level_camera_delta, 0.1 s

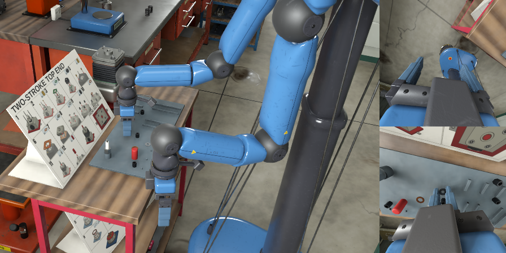R -150 941 1265, 0 100 0, -15 0 99, 18. L -3 836 799, 0 100 0, -13 0 99, 94. Base. Camera 1775, 5 58 81, 100 -8 0

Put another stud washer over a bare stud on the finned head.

R482471531500507500483 L500500500 B500500500
